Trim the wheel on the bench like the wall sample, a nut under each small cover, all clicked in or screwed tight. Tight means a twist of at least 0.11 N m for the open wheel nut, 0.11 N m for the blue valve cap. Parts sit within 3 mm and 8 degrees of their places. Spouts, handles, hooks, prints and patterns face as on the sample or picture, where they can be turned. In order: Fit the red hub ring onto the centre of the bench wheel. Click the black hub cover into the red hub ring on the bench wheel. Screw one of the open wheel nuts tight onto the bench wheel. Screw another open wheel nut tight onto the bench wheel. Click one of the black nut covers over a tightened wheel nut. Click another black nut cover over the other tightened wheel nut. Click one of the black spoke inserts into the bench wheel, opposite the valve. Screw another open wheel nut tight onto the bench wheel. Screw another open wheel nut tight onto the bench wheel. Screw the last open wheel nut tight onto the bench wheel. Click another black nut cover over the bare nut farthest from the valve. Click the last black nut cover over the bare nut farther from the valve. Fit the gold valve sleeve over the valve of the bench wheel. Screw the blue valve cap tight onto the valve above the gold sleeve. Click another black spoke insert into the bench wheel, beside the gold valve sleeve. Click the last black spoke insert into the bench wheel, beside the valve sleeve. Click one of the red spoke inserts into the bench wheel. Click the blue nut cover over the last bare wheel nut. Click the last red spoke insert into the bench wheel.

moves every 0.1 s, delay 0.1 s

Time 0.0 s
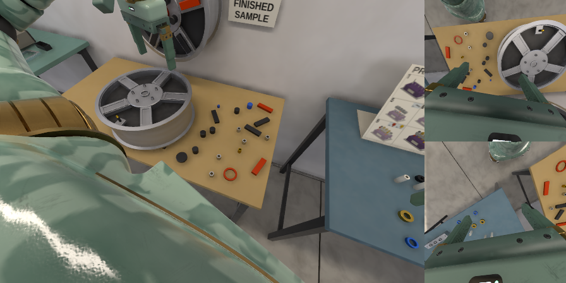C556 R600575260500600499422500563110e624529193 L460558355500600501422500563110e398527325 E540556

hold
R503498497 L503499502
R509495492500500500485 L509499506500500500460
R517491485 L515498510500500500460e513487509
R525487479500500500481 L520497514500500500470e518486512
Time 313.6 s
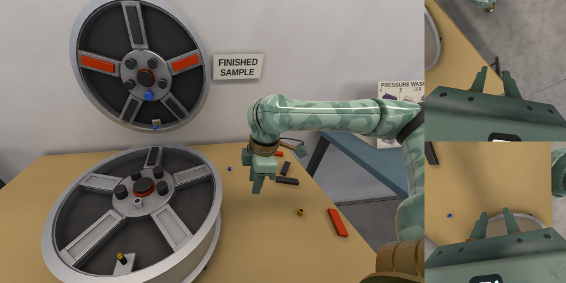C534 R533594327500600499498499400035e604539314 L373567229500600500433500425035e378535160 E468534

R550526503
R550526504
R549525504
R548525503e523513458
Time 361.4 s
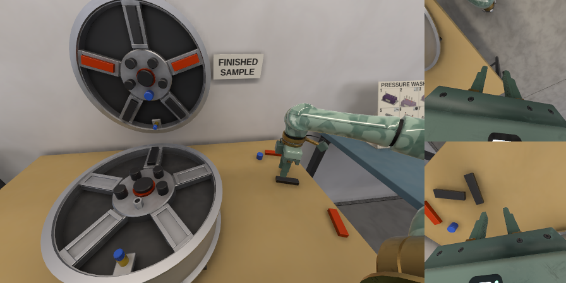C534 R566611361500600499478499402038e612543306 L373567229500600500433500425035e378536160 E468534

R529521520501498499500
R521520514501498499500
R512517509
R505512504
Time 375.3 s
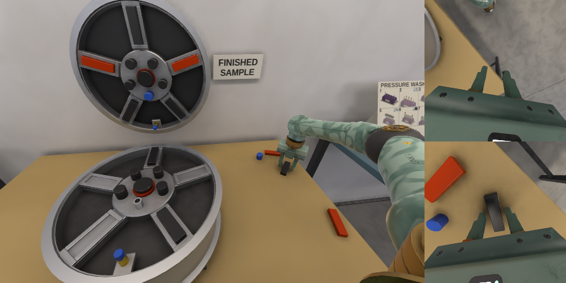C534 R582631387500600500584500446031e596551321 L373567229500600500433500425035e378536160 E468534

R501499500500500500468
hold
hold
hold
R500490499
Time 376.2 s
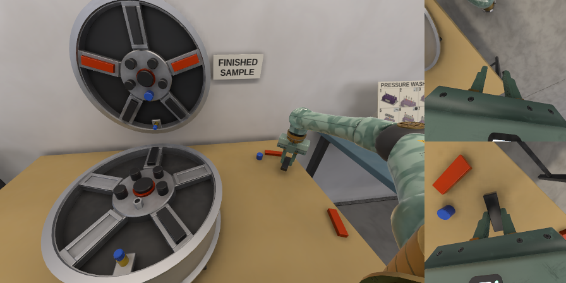C534 R578619385500600500584500446025e600547318 L373567229500600500433500425035e378536160 E468534

R463470477
R459474475499499500500
R458477474
R458478473e498493502
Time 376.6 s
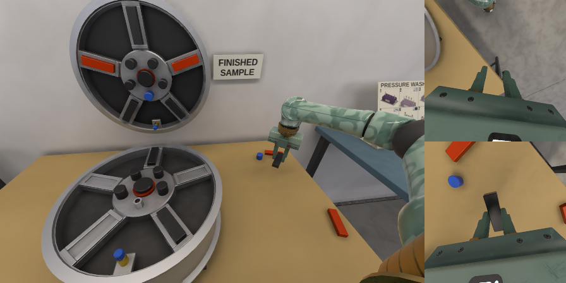C534 R561607374500600500585500447025e603544315 L373567229500600500433500425035e378536160 E468534

R457478473e495491505
R457477473499499500500e492491507
R457477473
R457477473
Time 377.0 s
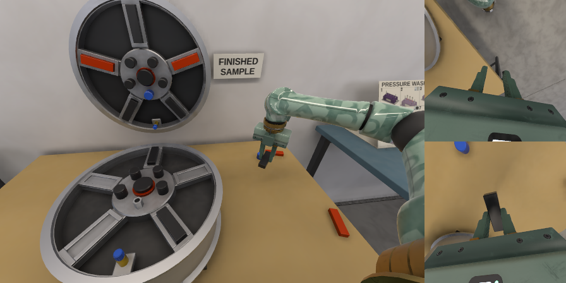C534 R543596362500600500585500447025e600539318 L373566228500600500433500425035e378536160 E468534

R457478473
R457478473499499500500
R457478474
R457478473
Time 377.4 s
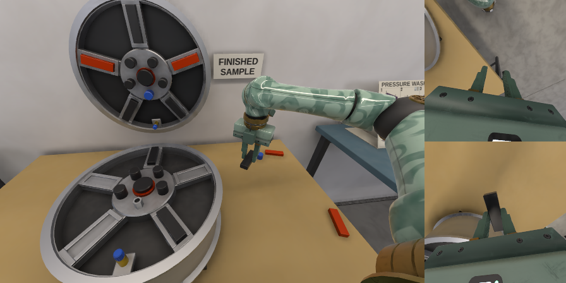C534 R524586350501600500585499448025e591534324 L373566228500600500433500425035e378536160 E468534

R457479473500499501500
R457482473e468480511
R456485473
R455488472
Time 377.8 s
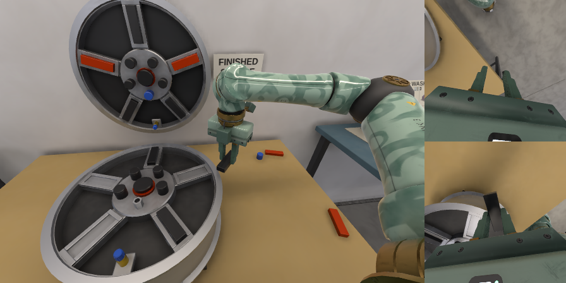C534 R504579339500600500586500449025e576526329 L373567229500600500433500425035e378536160 E468534

R455492472499499500500
R455495472
R454497472500499501500
R454499471
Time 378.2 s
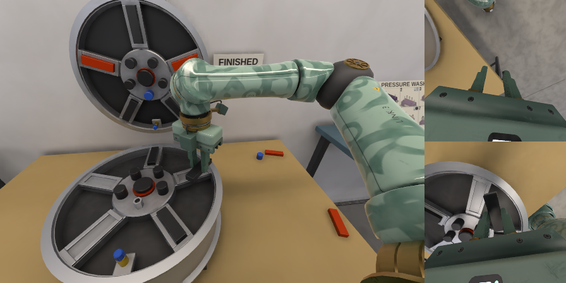C534 R484576326501600500586499450025e556521331 L373567229500600500433500425035e378536160 E468534

R454500471
R454499472
R454499472500499501500
R454500472
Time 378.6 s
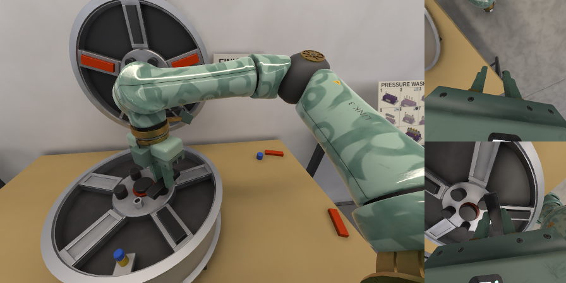C534 R464576313501600500587499450025e534518328 L373567229500600500433500425035e378536160 E468534

R454500472
R454501472500499501500
R455503473
R460509476
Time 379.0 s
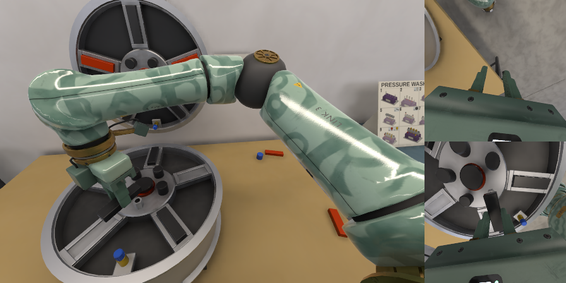C534 R444577300501600500587499451025e513518319 L373567229500600500433500425035e378536160 E468534

R467515480
R478520488
R488521494
R495516498
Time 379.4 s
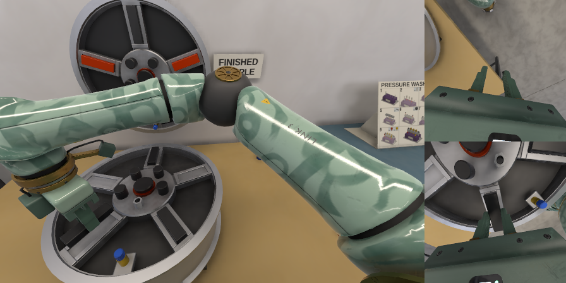C534 R433585294501600500587499451025e502524314 L373567229500600500433500425035e378536160 E468534

R499510500e499503500
R501505501
hold
hold
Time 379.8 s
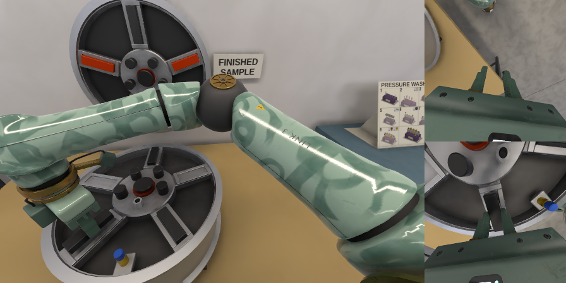C534 R433588294500600500587500451025e502525314 L373567229500600500433500425035e378536160 E468534

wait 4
R500501499500499500500
R500503499
R501504499
R501504500499500500500
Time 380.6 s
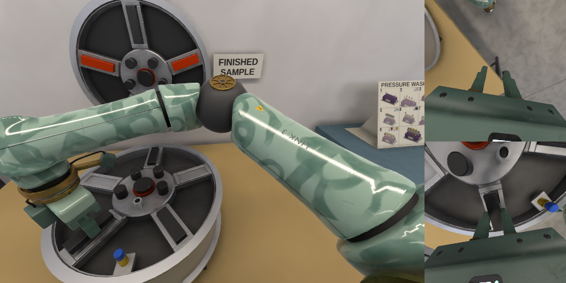C534 R433589294500600499588500452025e502526314 L373567229500600500433500425035e378536160 E468534

R501503500
R500503500500500500500
R500504500
R500504500
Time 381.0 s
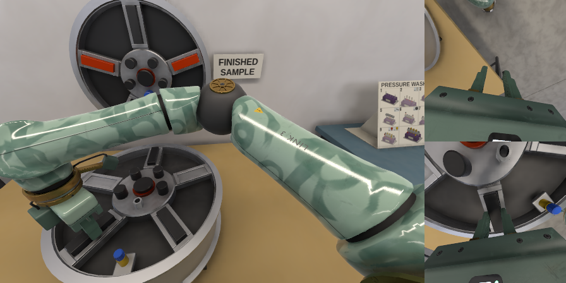C534 R433591294500600499588499452025e502527314 L373567229500600500433500425035e378536160 E468534

R501505500
R501507500
R501509500
R501511500
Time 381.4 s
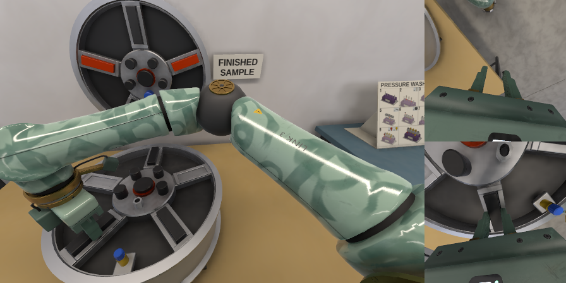C534 R433591294500600499588500452025e502527315 L373567229500600500433500425035e378536160 E468534

R500512500
hold
hold
hold
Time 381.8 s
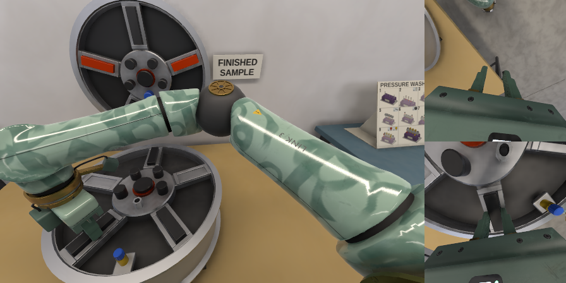C534 R432592294500600499588500452025e501528315 L373567229500600500433500425035e378536161 E468534

R500508500
R500504500
R500501500
R500497500
hold
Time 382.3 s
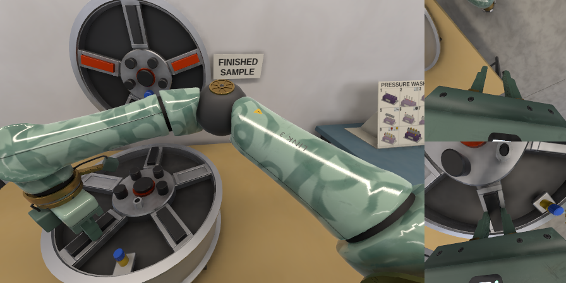C534 R433591293500600499588500452025e502527314 L373567229500600500433500425035e378536160 E468534

hold
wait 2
R500497500500500499510
R500498500500500499509
hold
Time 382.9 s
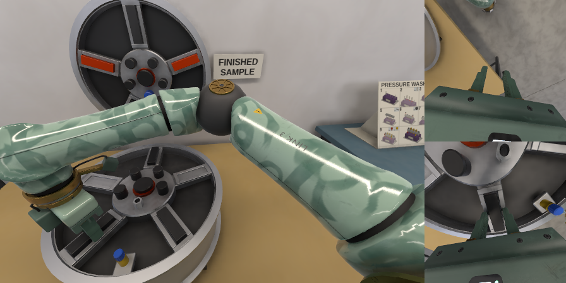C534 R433591294500600499588500452034e502527314 L373567229500600500433500425035e378536160 E468534

R501499500
R502492500
R506484502
R521482507500499500500
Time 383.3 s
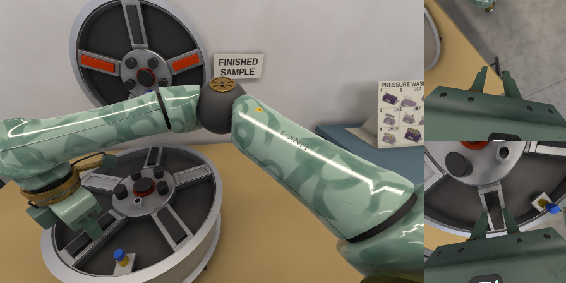C534 R434587294501600499588499452034e503525315 L373567229500600500433500425035e378536160 E468534

R537486512499498500500
R546492517500497500500
R550497518500497500503
R551499517500497500500
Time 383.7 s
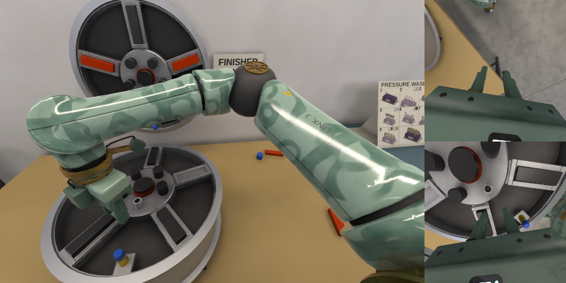C534 R452584301500600499590500455034e521521325 L373567229500600500433500425035e378536160 E468534

R551499517500497499500
R552500518500497499500
R552501518
R552501518500498499500
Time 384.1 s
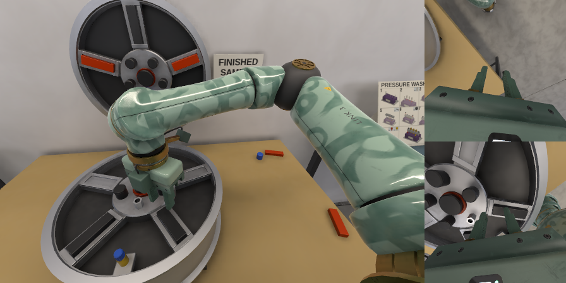C534 R474583309499600499591501459037e544522331 L373567229500600500433500425035e378536160 E468534

R552501517500497499500
R552503515499497499500
R552505514500497499503
R553508511500497499500
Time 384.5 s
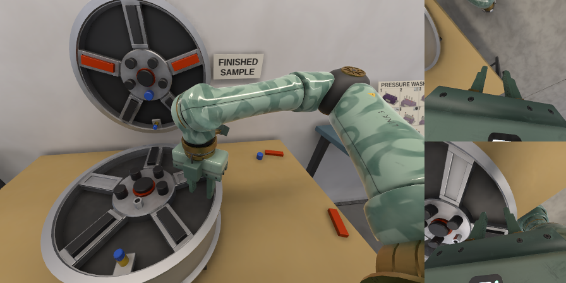C534 R497584316499600499593501463038e568527331 L373567229500600500433500425035e378536160 E468534

R553510509500497499500
R553512506500497499500
R553514504500497499500
R552516503500498499500
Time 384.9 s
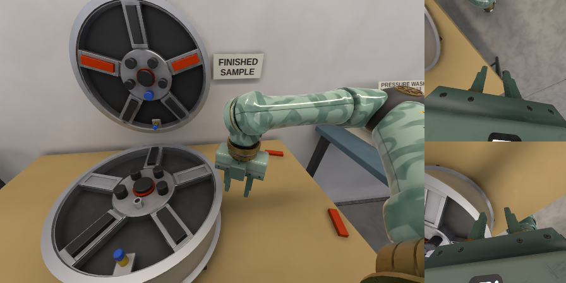C534 R520590320499600499594500467040e593535322 L373567229500600500433500425035e378536160 E468534

R552517502500498499500
R552516502500497499500
R552516502500497499500
R552516502500497499500
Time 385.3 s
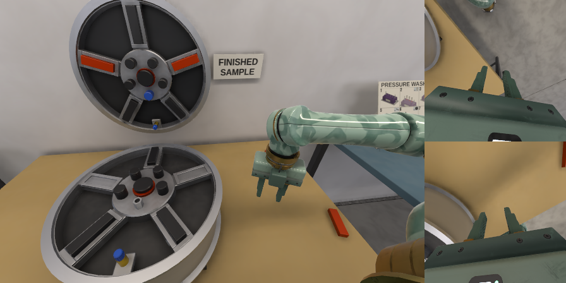C534 R542597321499600499596500470040e613543305 L373567229500600500433500425035e378536160 E468534

R552516502500497499503e531515450
R552516502500497499500e526517449 Le500501501
R553517502500498499500e521517450
R552516502500498499500e516516453
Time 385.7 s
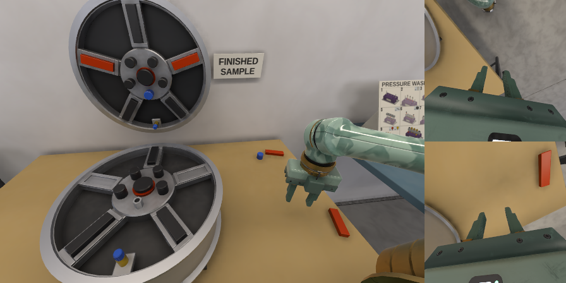C534 R565603322500600499597500474043e625550282 L373566228500600500433500425035e378536160 E468534

R552516502500497499500e511515456
R552517503500497499500e507516460
R551517503500497499500e502517464
R545517502
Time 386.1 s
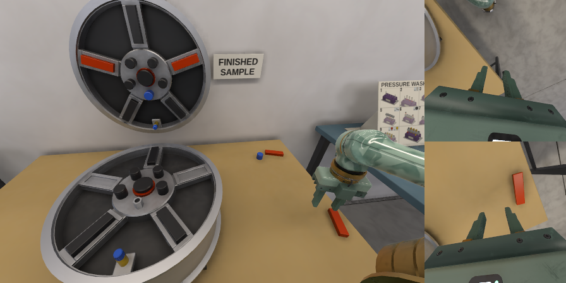C534 R588610323500600498598500479043e628557264 L373566228500600500433500425035e378536160 E468534

R539517501501498500500
R530518501
R520517501500499499500e497513492
R510514501
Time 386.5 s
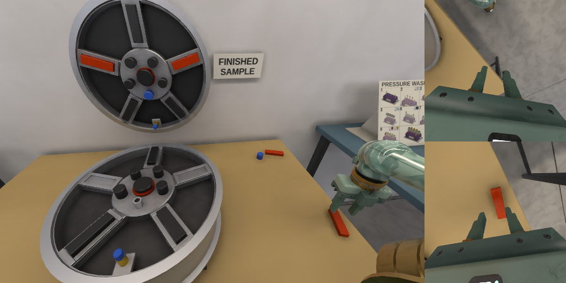C534 R601618324500600499598500481043e628563258 L373566229500600500434500425035e378536160 E468534

R503509500
R501504500
R500501500
hold
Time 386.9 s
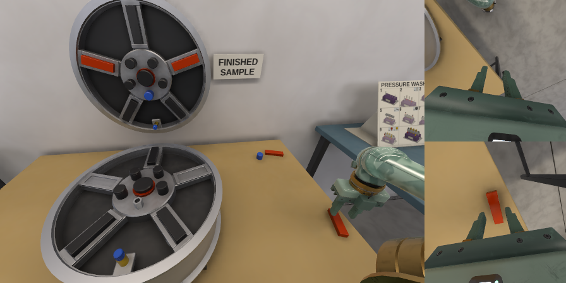C534 R602621324500600499598499481043e627564258 L373567229500600500433500425035e378536160 E468534

hold
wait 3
R500507498
R500514497
R500516497
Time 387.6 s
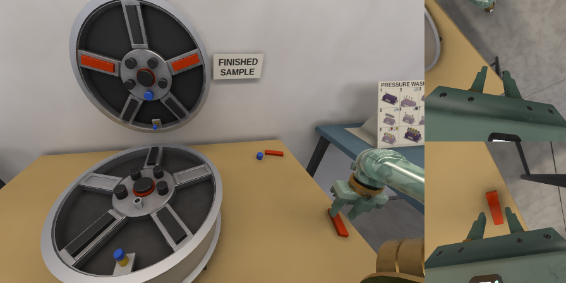C534 R602625324501600499598499481043e627565257 L373567229500600500433500425035e378536160 E468534

R500515498e497511495
R500511498
R500507499
R500503500
